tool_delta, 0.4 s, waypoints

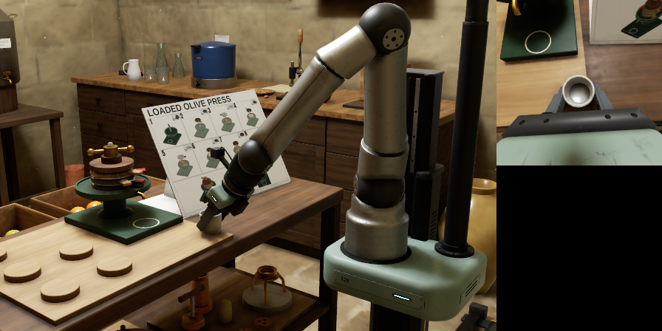R -91 511 1308, -47 80 38, 63 0 78, 50. Base. Camera 548, 0 28 96, 100 1 0

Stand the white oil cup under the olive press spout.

R504500494500500500490 B500500500
